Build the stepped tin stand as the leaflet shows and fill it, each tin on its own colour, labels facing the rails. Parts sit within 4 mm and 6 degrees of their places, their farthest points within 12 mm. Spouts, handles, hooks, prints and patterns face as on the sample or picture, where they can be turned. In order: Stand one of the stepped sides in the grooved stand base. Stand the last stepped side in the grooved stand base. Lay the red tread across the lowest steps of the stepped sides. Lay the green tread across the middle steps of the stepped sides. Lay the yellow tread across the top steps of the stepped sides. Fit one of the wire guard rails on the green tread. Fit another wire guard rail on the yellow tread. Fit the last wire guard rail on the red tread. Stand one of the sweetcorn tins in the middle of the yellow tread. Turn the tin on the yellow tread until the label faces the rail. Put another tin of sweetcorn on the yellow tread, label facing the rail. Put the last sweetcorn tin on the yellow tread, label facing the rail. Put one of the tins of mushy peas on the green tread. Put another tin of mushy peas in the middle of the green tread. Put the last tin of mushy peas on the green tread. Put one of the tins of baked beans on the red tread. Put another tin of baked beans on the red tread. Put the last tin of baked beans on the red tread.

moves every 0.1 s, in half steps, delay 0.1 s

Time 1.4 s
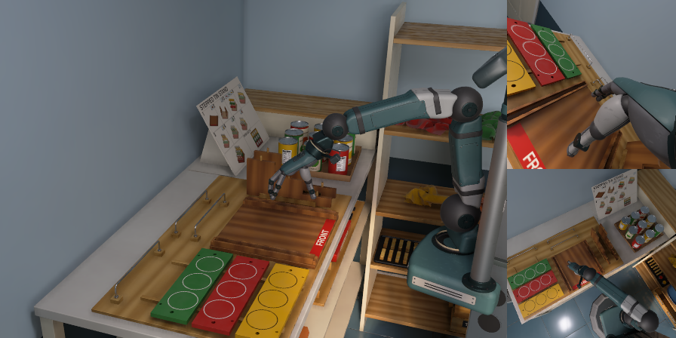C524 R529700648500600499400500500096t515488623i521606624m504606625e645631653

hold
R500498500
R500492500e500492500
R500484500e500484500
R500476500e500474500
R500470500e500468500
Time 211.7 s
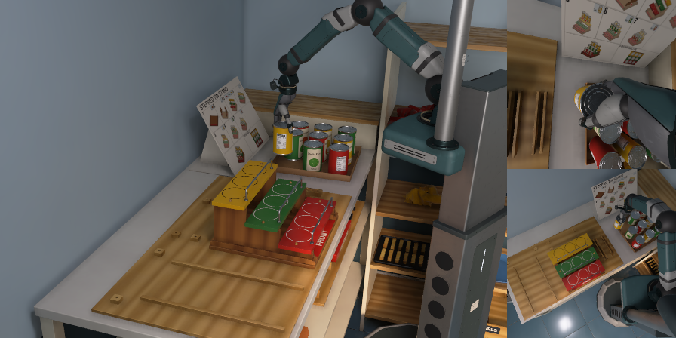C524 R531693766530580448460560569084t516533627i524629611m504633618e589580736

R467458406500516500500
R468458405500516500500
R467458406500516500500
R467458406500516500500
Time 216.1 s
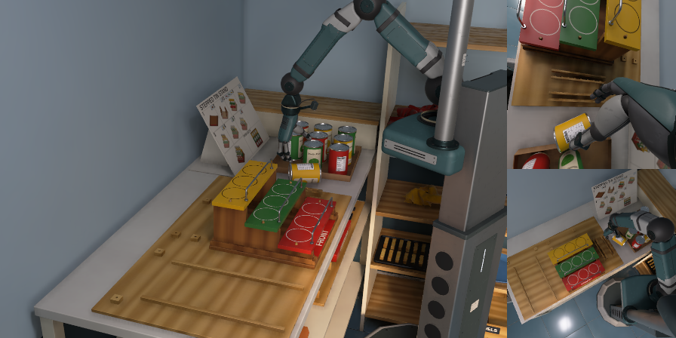C524 R541702742546581537435559452088t515495625i521598625m504599625e587575721

R521520513502462501500
R521518513502462501500
R521518513500462500500
R521518513501462498500
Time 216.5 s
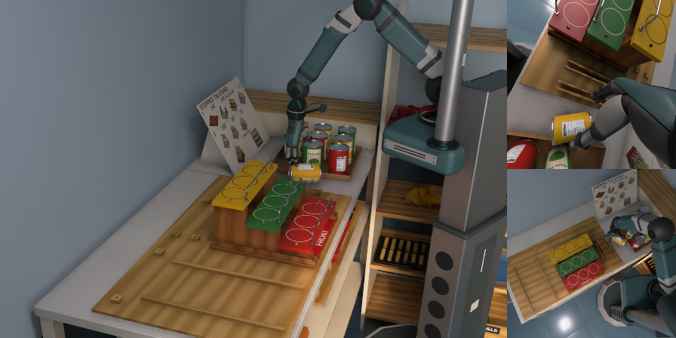C524 R545706745533580549451559436088t515495625i521598625m504599625e587575722

R521520513501462498500
R521518513502462501500
R522518514502462501500
R522518514502462501500
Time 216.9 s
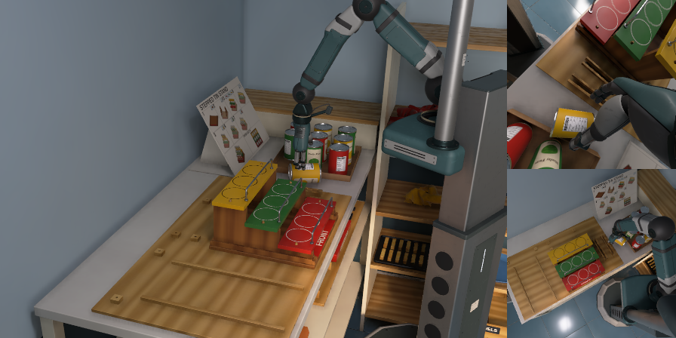C524 R548710748518580558471560426088t515495625i521598625m504599625e587576724

R522518514502462501500
R520518515502462501500
R522518516503462499500
R519516512501468498500
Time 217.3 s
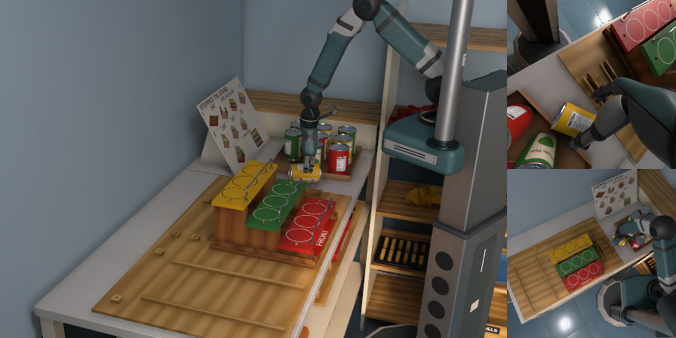C524 R552714751501579561492561421088t515495625i521598625m504599625e587576726

R515512511501474498500
R510508506500484500500
hold
hold
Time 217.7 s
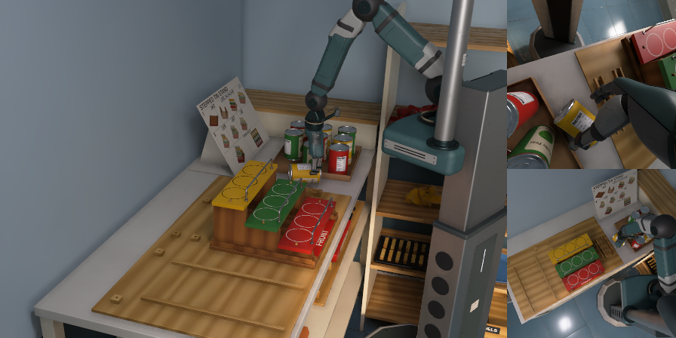C524 R555716753492579561505562421088t515495625i521598625m504599625e587577728

R500500500500500500500
hold
R498514504500498500500
R500532506500496500500
R499540513
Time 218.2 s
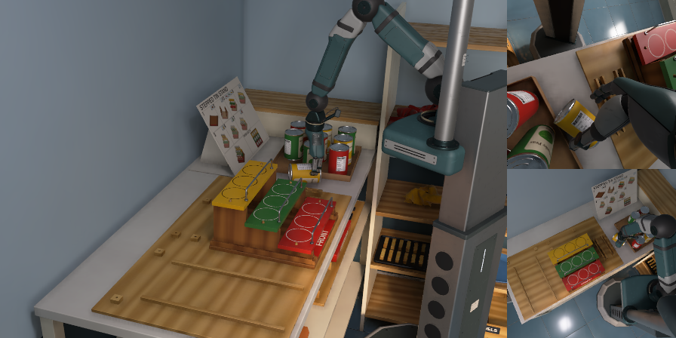C524 R555718753491579561506562422088t515495625i521598625m504599625e585580729

R498538516
R498530516
R498524516
R498522516
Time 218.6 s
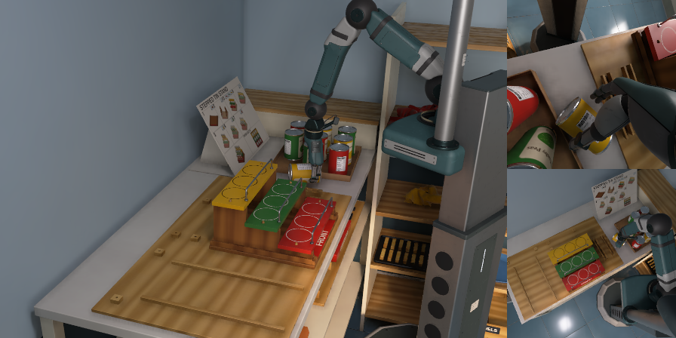C524 R554726757491579561507562422088t515495625i521598625m504599625e582585732

R498520516
R498520516
R498520516500498500500
R497514512
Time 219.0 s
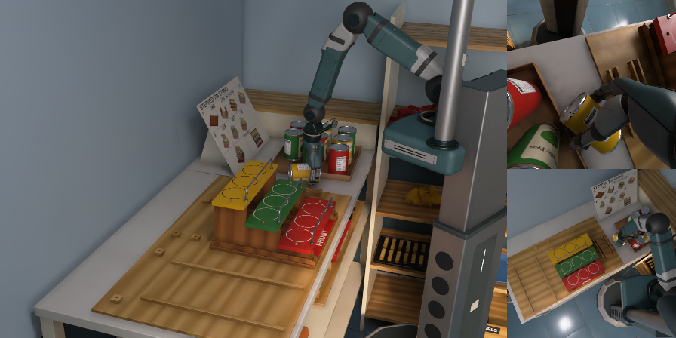C524 R554730760491579561507562422088t515495625i521598625m504599625e581589735

hold
hold
R500502500t500504500i500494500m500495500
R501504498
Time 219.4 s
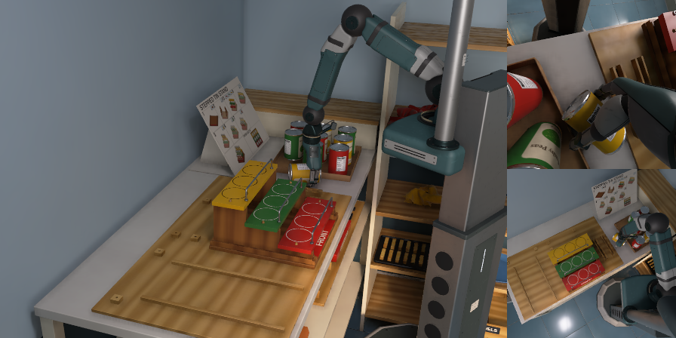C524 R553732761490579561508562422086t515496625i521596625m504598625e581590736

Rt500504500i500495500m500495500
R501502498t500504500i500495500m500495500
R501502498i500495500m500495500
R501502498t500503500i500499500m500495500
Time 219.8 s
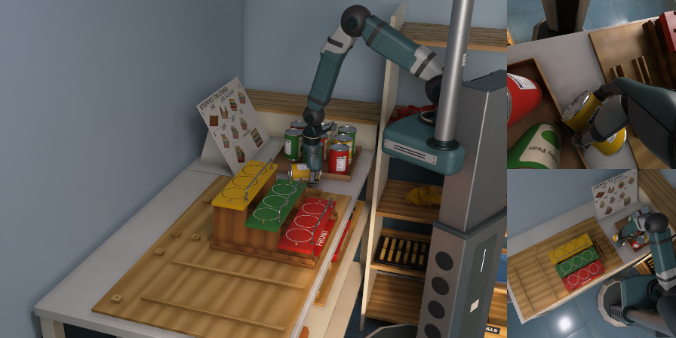C524 R553732761490579561507562422074t515502625i521590625m504591625e580591736

Rt500503500i500501500m500495500
Rt500503500m500499500
Rt500503500m500501500
Rt500504500i500495500m500498500
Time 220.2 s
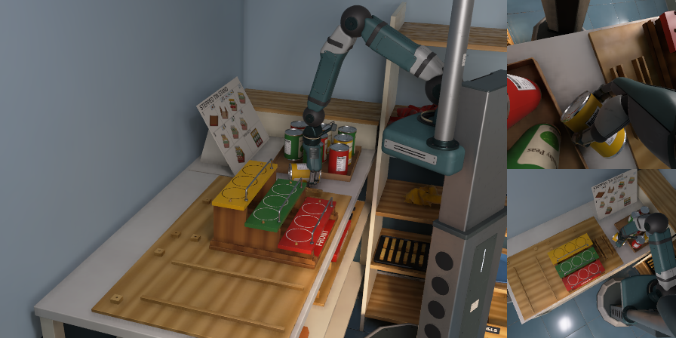C524 R553732760490579561507562422070t515505625i521590625m504589625e580591736

Rt501516499i500487500m500493499
Rt501528497i499480499m500488498
Rt502531497i499479499m500487499
Rt502532495i499477498m500485498
hold
Rt502533495i500478498m500486498
R502500501
R502498501
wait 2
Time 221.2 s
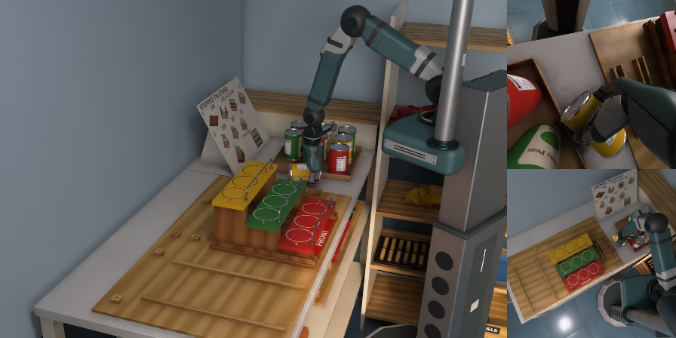C524 R553732760490579561508562422066t515506625i521587625m504587625e580591736

R500488496
R498478490
R496474488
R497470486
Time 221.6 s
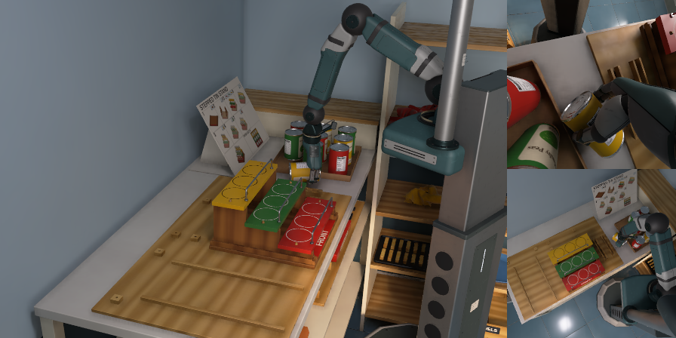C524 R553729759491579561508562422066t515506625i522587625m504587625e581588734

R495470485
R495472485
R496474488
R496474490
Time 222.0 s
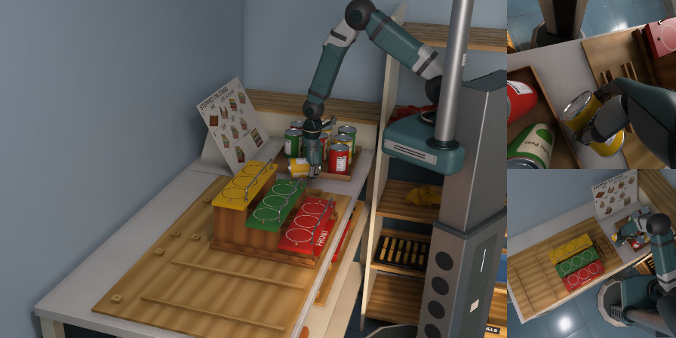C524 R552724756490579561508562422066t515506625i522587625m504587625e583584731

R499482493
hold
hold
hold
R498470499
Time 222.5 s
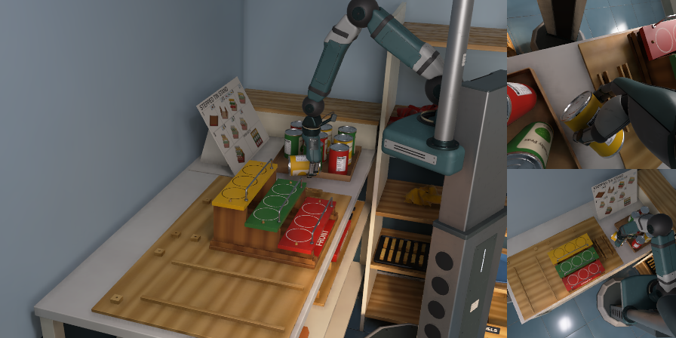C524 R552722755490579561508562422066t515506625i522587625m504587625e584582730

R499442497501502503500
R496424494502506505500
R496420490502510505500
R488422482501516507500
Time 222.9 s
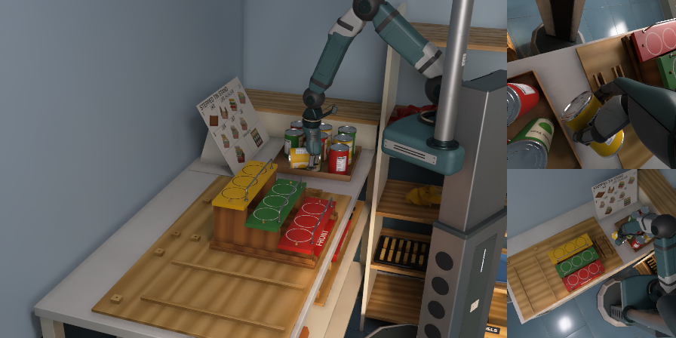C524 R551710755491578562504562422066t515506625i522587625m504587625e591572726

R483428478502522512500
R483440473501528513500
R481452473501528513500
R479462472500528515500
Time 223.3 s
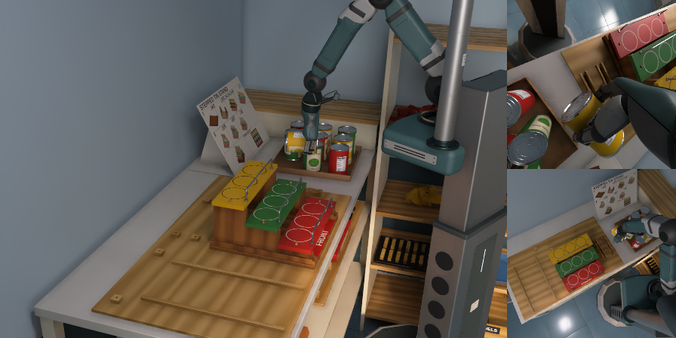C524 R548696750495577564486563423066t515506625i522587625m504587625e598565719

R479468472499530517500
R480474470498530516500
R480478470496528516500
R478480469495530517500
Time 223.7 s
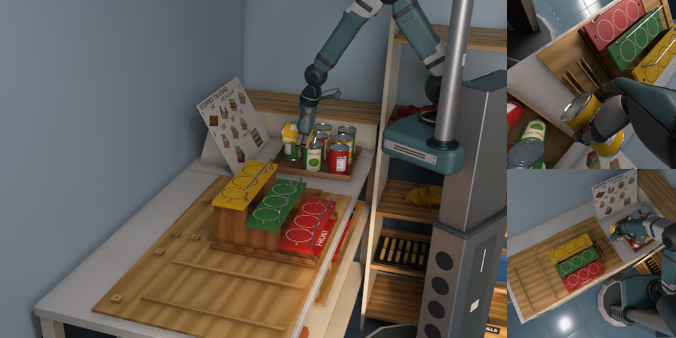C524 R544691744500577563464559428066t515506625i522587625m504587625e602562715

R480482470495530517500
R480484470494528519500
R480482470492528518500
R480482470490528518500
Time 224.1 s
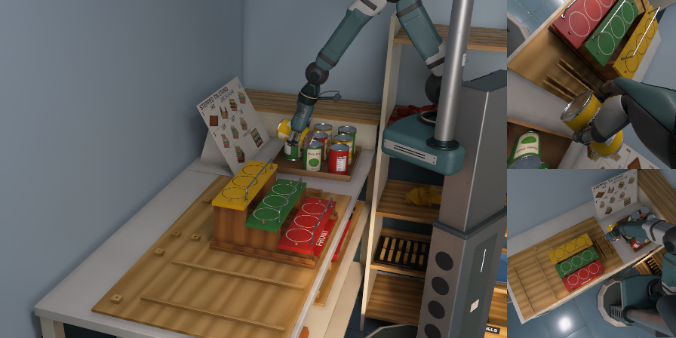C524 R540687738504580560442550436066t515506625i522587625m504587625e604560712

R481484473490528518500
R481484473490526518500
R481482473488526519500
R481482473488526519500
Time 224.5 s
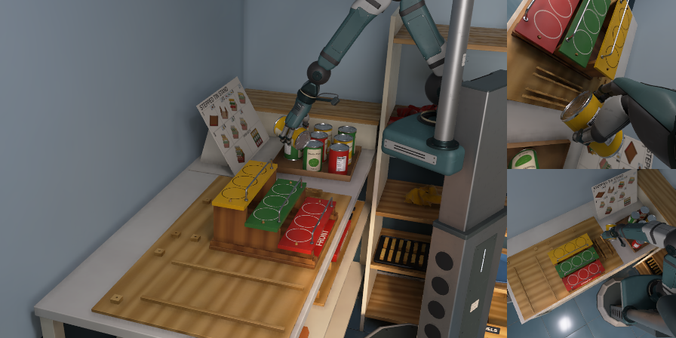C524 R535685732505585553424537446066t516506625i522587625m504587625e606558710

R482482471486526518500
R482482471486526518500
R483482473484526517500
R482484475484524517500
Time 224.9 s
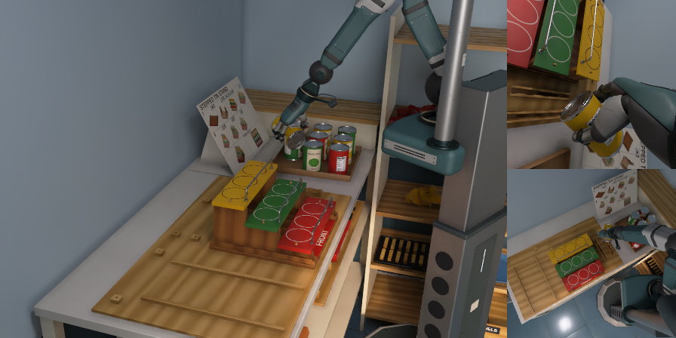C524 R531682726503590543411522459066t516506625i522587625m504587625e608557708

R480484474483524519500
R483482473483524519500
R483482473482522518500t500533495i499478498
R483482473480522516500
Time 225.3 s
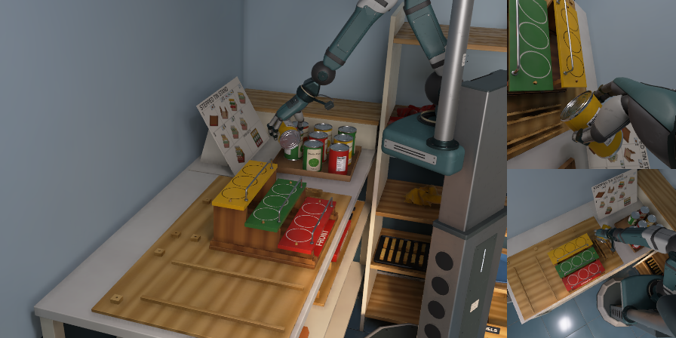C524 R527679720497595531404505474066t516506625i522587625m504587625e609556706

R484484476480522516500
R484484476480522518500
R484484476480520518500
R484484476478520517500
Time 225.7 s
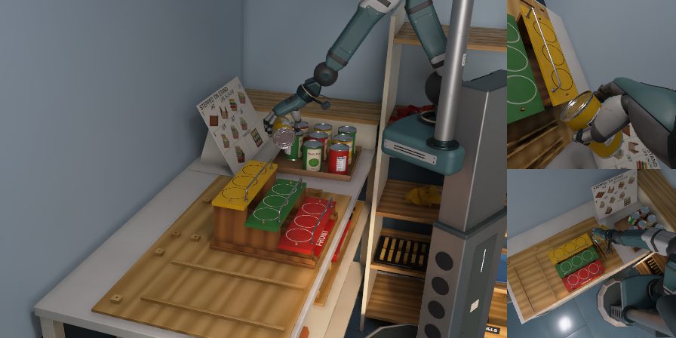C524 R523676714489598517401491490066t516506625i521587625m504587625e610556705

R484484476478520517500
R484484476476518516500
R484484476476518516500
R486484477476516516500
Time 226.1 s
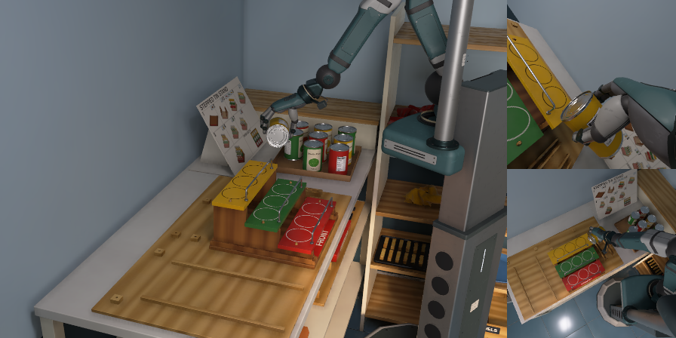C524 R519673708479598503403479507066t516506625i521587625m504587625e609556704

R486486477476516516500
R486486477474516515500
R484486476474516515500
R484486476474514515500
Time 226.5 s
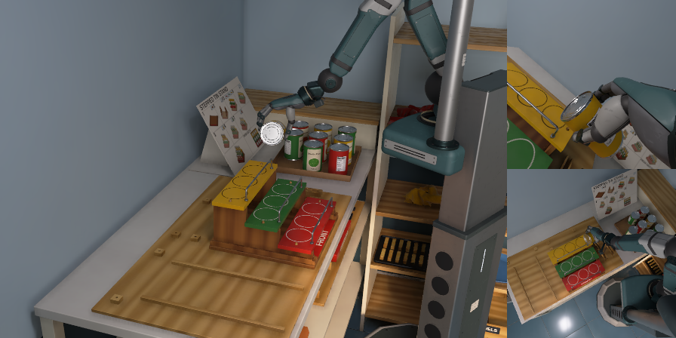C524 R515670702467594488407471523066t515506625i521587625m504587625e608557703

R484486476472514515500
R487486475472512515500
R487486475472512515500
R486486477470512514500
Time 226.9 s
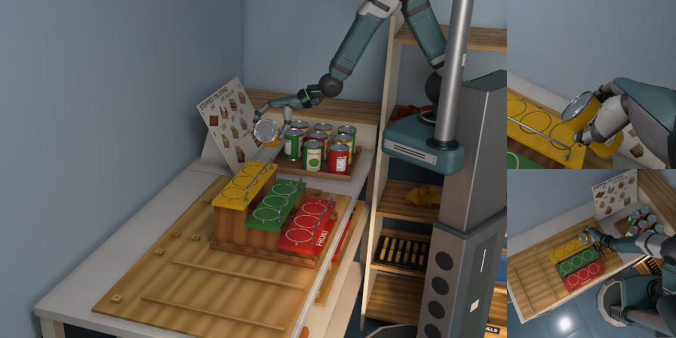C524 R511668696456586474414467538066t515506625i521587625m504587625e605558701

R484488476470510514500
R484488476470510514500
R486488477470508514500
R486488477469508513500
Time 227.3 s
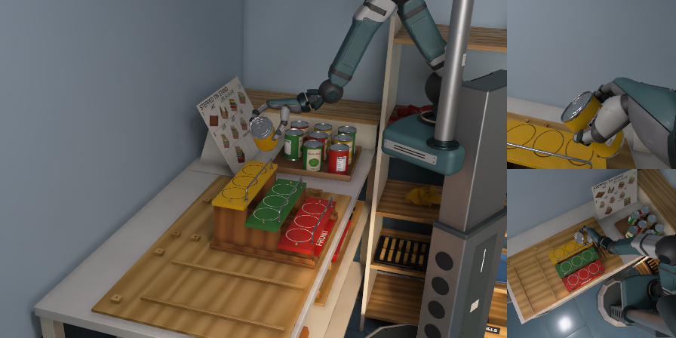C524 R507665691445573460420469552066t514506625i521587625m504587625e601560700

R486490477469508513500
R484490476469506513500
R484492476469506511500
R486492477469504511500
